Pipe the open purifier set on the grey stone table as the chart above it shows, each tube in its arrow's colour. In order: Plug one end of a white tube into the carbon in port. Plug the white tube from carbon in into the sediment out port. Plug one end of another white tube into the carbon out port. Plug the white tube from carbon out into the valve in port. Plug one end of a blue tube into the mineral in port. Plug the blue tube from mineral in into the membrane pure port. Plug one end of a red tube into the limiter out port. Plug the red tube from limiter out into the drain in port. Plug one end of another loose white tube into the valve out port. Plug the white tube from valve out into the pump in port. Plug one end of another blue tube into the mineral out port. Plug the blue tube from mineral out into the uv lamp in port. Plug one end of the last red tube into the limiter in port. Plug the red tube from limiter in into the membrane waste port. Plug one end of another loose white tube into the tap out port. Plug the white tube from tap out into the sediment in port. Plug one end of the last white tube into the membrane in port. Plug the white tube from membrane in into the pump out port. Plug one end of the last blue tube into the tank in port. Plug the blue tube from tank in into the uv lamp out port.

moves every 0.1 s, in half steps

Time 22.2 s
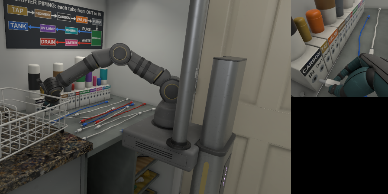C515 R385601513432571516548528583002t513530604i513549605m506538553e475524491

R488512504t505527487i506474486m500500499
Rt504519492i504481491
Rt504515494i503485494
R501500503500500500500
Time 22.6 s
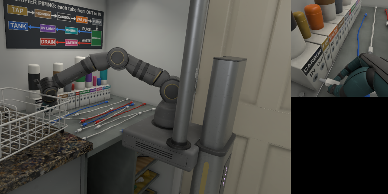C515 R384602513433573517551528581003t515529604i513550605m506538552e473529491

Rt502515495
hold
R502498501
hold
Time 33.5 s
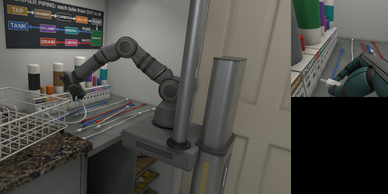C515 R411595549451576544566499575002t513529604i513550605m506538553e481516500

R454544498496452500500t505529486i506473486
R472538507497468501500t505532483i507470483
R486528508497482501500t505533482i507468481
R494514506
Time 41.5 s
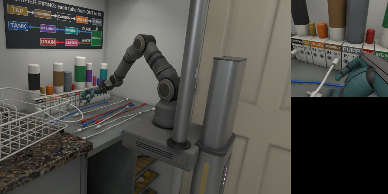C515 R422598549462571440415500553012t513522604i513557605m505536562e500512522

R476558462
R477562460
R479558461
R485544472
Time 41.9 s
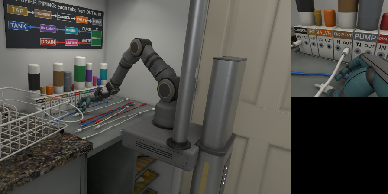C515 R419608542462571440415500553012t513522604i513557605m505536562e496516524

R490532482
R495522490
R497516493
hold
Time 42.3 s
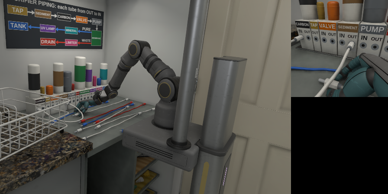C515 R417612540462571440415500553012t513522604i513556605m505536562e494519525

hold
Rt499504500i500497500
Rt500509498i501492498m500500498
Rt500515496i502486496m500500497
Rt500516495i502484495
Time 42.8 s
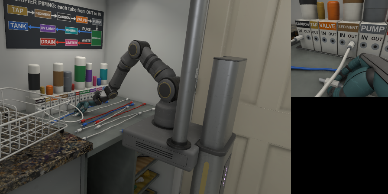C515 R417612540462571440415500553006t514526604i513553604m505536561e494519525

R500502500t502523490i504478490m500500497
Rt502529485i505473485m500500497
R500504500
R500502500t503529485i506472485m500500497
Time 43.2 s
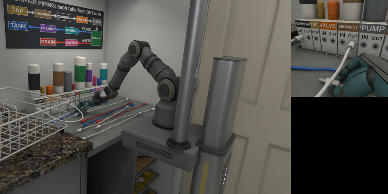C515 R417612540462571440415500553001t515530603i514550604m505536557e494519525

R502500504
R505496508m500500498
R510492518m500501498
R517486529
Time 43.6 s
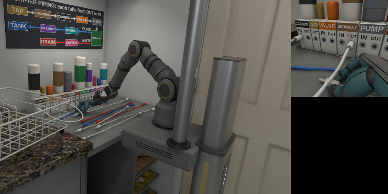C515 R418612541462571440415500553001t515530603i513550604m505536555e494519525

R524478541t501523490i504478489m500501498
R528472546499502502500t500516494i503485494m500501498
R521458534500508507500t500511496i502489496
R508444514502518515500t500512496
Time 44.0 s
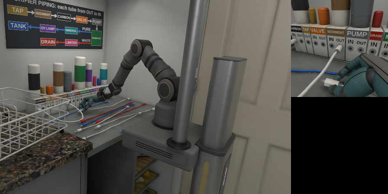C515 R422608548461570441416499554003t514529603i515550604m505538552e497517526

R490438486503532525500e522452471
R474442463503546533500e512456461
R463454446499556537500t502515495i502487495m500500501e495468455
R458464439495564539500
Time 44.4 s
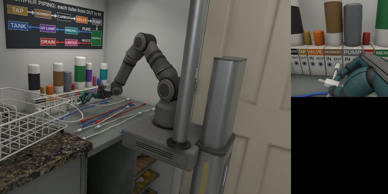C515 R418597544436562454433485572003t513528604i514550604m505538552e500510520

R453472438488566535500t502518493i502484493
R451478439484568530500t503521491i503480491
R446484439477568519500t503524489i504477489
R444490438471568508500t504527487i505475487
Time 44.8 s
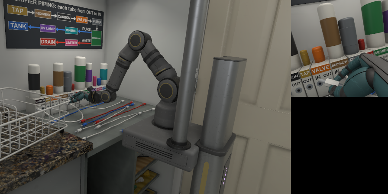C515 R408592534413545479469482593003t513529603i513550604m505538553e493509511

R439496439467568496500t504530485i506472485
R436502440465566488500t504531483i506471483
R436510444463568477500
R437518450462566467500t505530483
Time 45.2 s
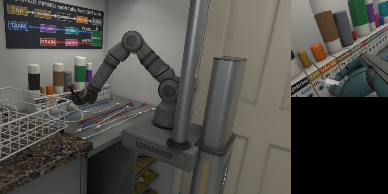C515 R397592524412548506508501600002t513530603i514550604m505538553e486511500

R444528461463564461500
R454534472467558458500
R467536485474546463500
R478532494483534471500
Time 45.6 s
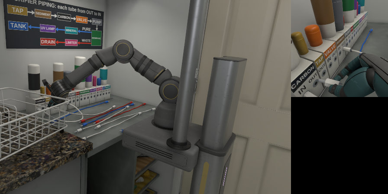C515 R389598519431569523544514589002t513530603i514550604m505538553e477523497

R487522499490520482500
R493514503t504524489i504476488
Rt503517494i503482493m500500499
Rt503512496i502487495
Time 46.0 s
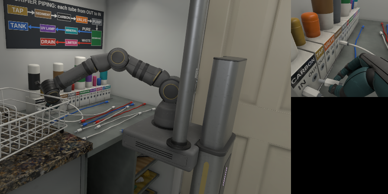C515 R388602519439575525552514584002t514530603i515550605m505538553e473530496

Ri501486495
Rt503514495i499486494
hold
hold
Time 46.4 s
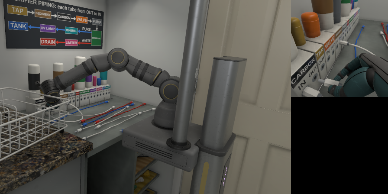C515 R388602519439575525552514584003t514529604i513550605m505538552e473530496

hold
hold
hold
R496498502500506500500
R492496505498510499500
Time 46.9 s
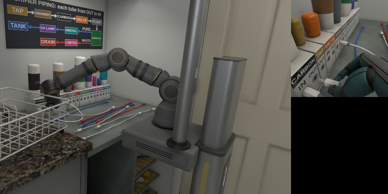C515 R387602519439575526553514584003t514529604i513550605m505538552e473530496

R489496507498512499500
R489498507498510499500
R490500508
R491500506
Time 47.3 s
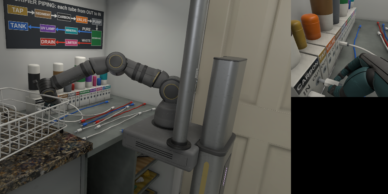C515 R386601520441576529558514580003t514529604i513550605m505538552e471535495

hold
Rt503516494m500500501
Rt503514495i502487495
hold
hold
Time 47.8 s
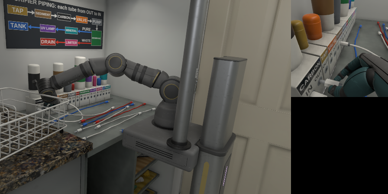C515 R385601520441576529558514580003t514529604i513550605m505538552e471536494

R495500504500502500500
R490500505
R483500508
R478500510t505518493i503483493
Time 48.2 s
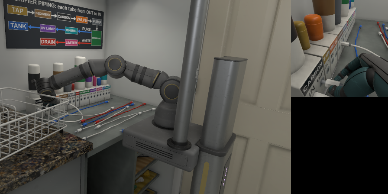C515 R384601521442576530559514580003t513529604i513550605m505538552e470537494

R475500510502500501500t506521491i504480491
R474500508t506524489i505477489
R473498509502498504500t507526487i506474486
R471500508t505528485i506471484
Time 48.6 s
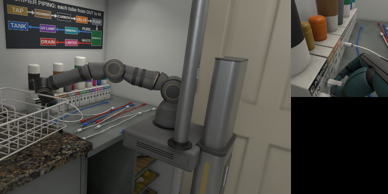C515 R382601521442575530559514580000t511532602i513552605m505538553e469542492

R470500510t506528484i507469482
R471500508t507527485
R471500508t508526486i507467482
R474498508
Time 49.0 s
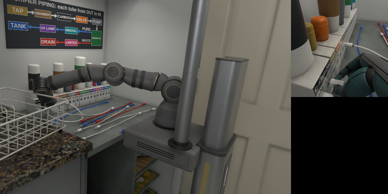C515 R381600521442575531560514579000t507535601i513554605m505538553e468546491

R483500508
R490502508499496502500
R499504509499498502500
R504506509498498499500
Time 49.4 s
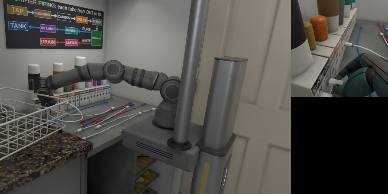C515 R381601521442576530560514579000t509534602i513554605m505538553e469543492

hold
R499504509
hold
hold
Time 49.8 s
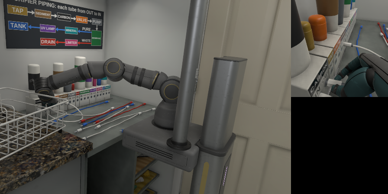C515 R382601522442576530559514579000t510533602i513552605m505538553e469541493

Rt507528484i507469483
Rt505522490i505475489
R500502504t501508497i501491497
R502502504t500499500i500501500
Rt500499500i500501500
R502502501t500499500i500501500
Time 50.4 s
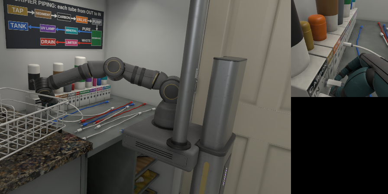C515 R382601522442576530559514580004t510530603i513554605m505538553e470540494

R506502499502498501500
R512502496501496503500
R519500493502492504500t500501499
R523500489502492504500t500502499
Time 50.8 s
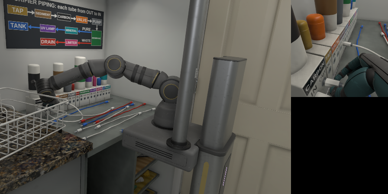C515 R384601521441575529557514581005t510529603i513554605m505538553e471537494

R523504489502492504500
R520508491501494503500
R511512493t500498500m500500502
R505512496i500498500
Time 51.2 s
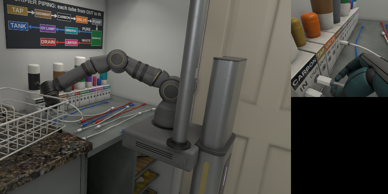C515 R387603520438573528554514583003t510530602i513554605m505538553e472531495

R500510496t501496501i500499500m500501503
Rt502496502m500499504
Rm500498506
Ri500501500m500499505
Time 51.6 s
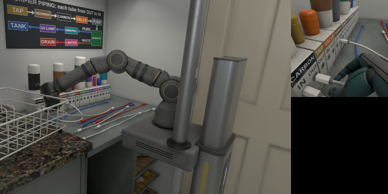C515 R387604519438573527554514583007t511526604i513553605m505538556e472532495

Rm500500504
Rt501502500i500498500m500500503
Rt501505500i500496500
hold
